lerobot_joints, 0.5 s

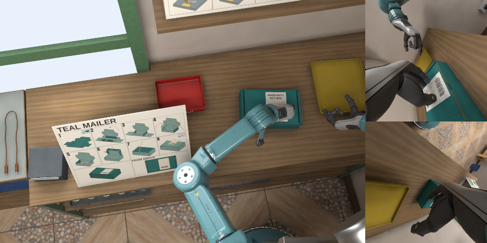R joints 64 39 -48 105 62 -65 -105, 618 -131 930, 90 15 -40, -38 70 -60, 49, tips 15 3 125, 15 90 125, 6 44 74. L joints 75 32 -61 96 67 -59 -32, 600 74 905, 41 3 -91, -18 98 -5, 33, tips 15 -23 125, 21 -71 125, 4 -71 125. Torso joints 230. Base. Camera 144 400 2196, 31 1 -95, 1 -100 0
{"right_j1.pos": 64.1, "right_j2.pos": 38.5, "right_j3.pos": -48.1, "right_j4.pos": 105.2, "right_j5.pos": 62.4, "right_j6.pos": -64.7, "right_j7.pos": -105.3, "right_grip.pos": 51, "right_thumb_x.pos": 15.2, "right_thumb_y.pos": 3.5, "right_thumb_z.pos": 124.7, "right_index_x.pos": 15.1, "right_index_y.pos": 90.3, "right_index_z.pos": 125.5, "right_middle_x.pos": 6.4, "right_middle_y.pos": 43.8, "right_middle_z.pos": 74.3, "left_j1.pos": 74.8, "left_j2.pos": 32.2, "left_j3.pos": -60.9, "left_j4.pos": 95.5, "left_j5.pos": 66.7, "left_j6.pos": -59.5, "left_j7.pos": -31.9, "left_grip.pos": 34, "left_thumb_x.pos": 15.0, "left_thumb_y.pos": -23.2, "left_thumb_z.pos": 124.6, "left_index_x.pos": 20.8, "left_index_y.pos": -71.0, "left_index_z.pos": 125.3, "left_middle_x.pos": 4.1, "left_middle_y.pos": -71.0, "left_middle_z.pos": 125.5, "t1.pos": 229.6, "forward.pos": 0.0, "left.pos": 0.0, "turn_left.pos": 0.0}

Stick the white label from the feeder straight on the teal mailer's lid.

{"right_j1.pos": 64.0, "right_j2.pos": 38.5, "right_j3.pos": -48.2, "right_j4.pos": 105.2, "right_j5.pos": 62.3, "right_j6.pos": -64.6, "right_j7.pos": -105.3, "right_grip.pos": 51, "right_thumb_x.pos": 15.1, "right_thumb_y.pos": 3.3, "right_thumb_z.pos": 124.7, "right_index_x.pos": 15.2, "right_index_y.pos": 90.5, "right_index_z.pos": 125.5, "right_middle_x.pos": 6.3, "right_middle_y.pos": 43.9, "right_middle_z.pos": 73.8, "left_j1.pos": 75.4, "left_j2.pos": 36.5, "left_j3.pos": -55.8, "left_j4.pos": 95.2, "left_j5.pos": 66.5, "left_j6.pos": -59.4, "left_j7.pos": -23.7, "left_grip.pos": 48, "left_thumb_x.pos": 14.9, "left_thumb_y.pos": -14.3, "left_thumb_z.pos": 124.6, "left_index_x.pos": 20.9, "left_index_y.pos": -78.5, "left_index_z.pos": 125.3, "left_middle_x.pos": 4.0, "left_middle_y.pos": -78.5, "left_middle_z.pos": 125.5, "t1.pos": 229.7, "forward.pos": 0.0, "left.pos": 0.0, "turn_left.pos": 0.0}
